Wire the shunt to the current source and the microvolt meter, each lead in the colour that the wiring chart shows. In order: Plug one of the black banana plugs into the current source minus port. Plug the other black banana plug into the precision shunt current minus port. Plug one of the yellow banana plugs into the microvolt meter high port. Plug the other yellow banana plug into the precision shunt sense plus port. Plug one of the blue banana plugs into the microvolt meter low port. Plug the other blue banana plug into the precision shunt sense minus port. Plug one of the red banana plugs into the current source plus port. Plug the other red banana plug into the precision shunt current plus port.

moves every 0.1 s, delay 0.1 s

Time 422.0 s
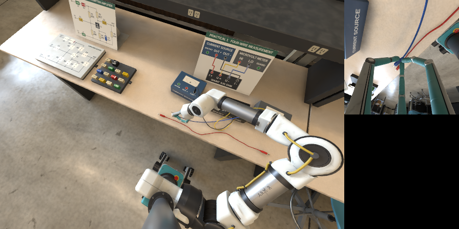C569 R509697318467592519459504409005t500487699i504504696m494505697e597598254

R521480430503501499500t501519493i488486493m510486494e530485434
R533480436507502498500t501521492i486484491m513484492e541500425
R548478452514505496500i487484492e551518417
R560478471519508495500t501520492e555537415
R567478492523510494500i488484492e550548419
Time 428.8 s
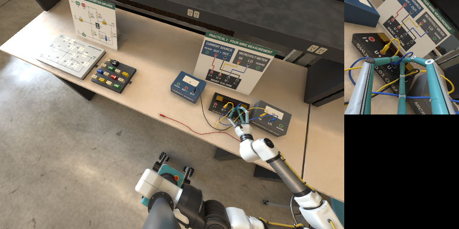C569 R600693331508535593598482498010t500485699i507507697m493506697e633643187

R495494502491512504500i504502501m490503502
R493492504485520508500t500499500i500501500
R492491505481526510500t500501500i499499500e494459560
R493489506478532514500m498500500
R493489506476536516500m502499499
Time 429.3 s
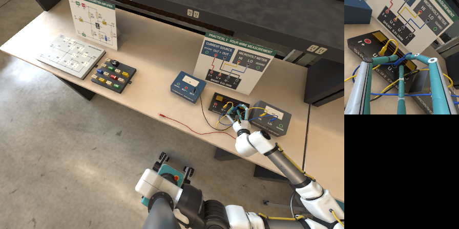C569 R600692332522549584598488481030t500480699i518510700m479511700e633635200

R494489506476539519500m504499499
R494490507477540521500
R496490507480541523500e476481557
R498491507482541525500e478491550
R500492507484541526500e482498541
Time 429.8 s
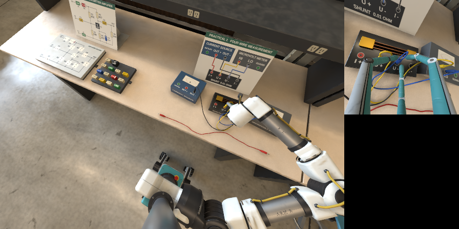C569 R600690332539581544575499434027t500481699i517509700m482510700e624619230

R501493507486541527500
R502494506489539526500
R503494504491536524500t500503500i497499500m502499500
R504495503494530521500t500503499i495498498m504498499
R504496502496524517500t500509497i487493495m512493496
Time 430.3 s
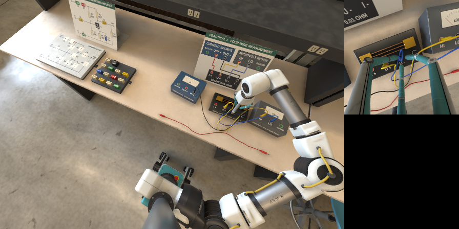C569 R600689332518598507524502403025t500482699i517509700m483510699e618621244

R502497501498515510500t500501500i498499500m501499500
Rt500505499i494497499m506497498
R498499500500502501500t500496502i506504503m495503502
R498499499
R499499499500500500500
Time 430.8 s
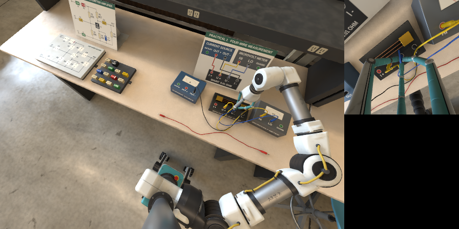C569 R600688332504600500502500400010t500488698i508505698m490506698e618624245

Ri502501500
R499494499t500495500i505502500m496502501
R499486498t500489500i509505500m491505500
R500481497500493498500t500489500i509505500m491505500
R501482496499482496500t500494500
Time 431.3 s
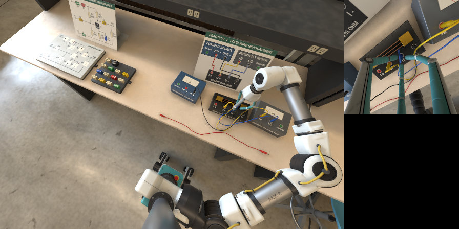C569 R600687332503600500502500400031t500478700i519511700m482511700e618623245

R501487496499470493500
R501492496498462492500
R500496496497459491500e499495498
R499498496495458491500e498494499
R499499497494458490500
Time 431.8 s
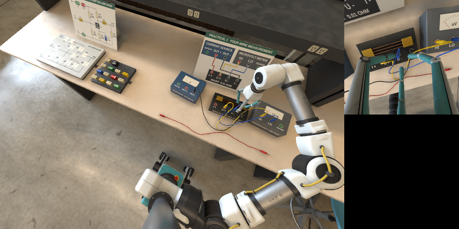C569 R601682330512599501542496409043t500472700i524514700m476514700e617620244

R499499497493458490500
R499500497492458490500
R499501497491458490500
R498501498490458490500
R498501498489458490500
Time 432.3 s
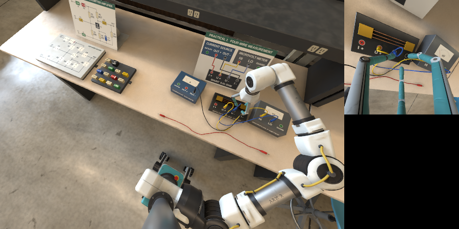C569 R603682329525597503585480451043t500472700i524514700m476514700e616618244

R498505498489461490500
R499511497489466491500e499499501
R499520498491475493500
R499530498495485496500
R499533499
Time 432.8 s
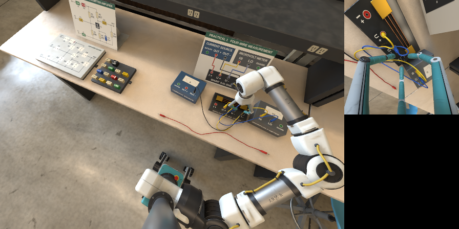C569 R603686329536593505593464506043t500472700i524514700m476514700e616617245

R499530499
R498519502
R495510505
R493504509
R493500511
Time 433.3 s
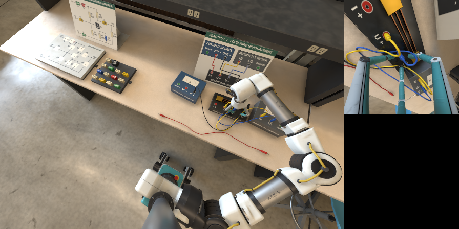C569 R603697330537593505592463512044t500472700i524514700m476514700e617622247

R493499512
R493499512
R494499509t500499500
R495499506
R497494502
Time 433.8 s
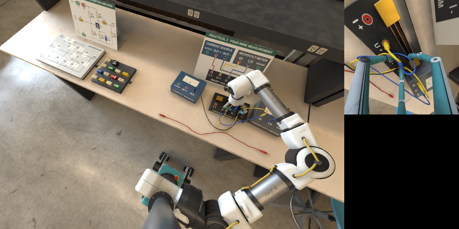C569 R601697334537593505592463511045t500472700i524514700m474515700e614622251

R498484501
R498474500m503498500
R498469500m503498499
R498468499m503498499
R499468499
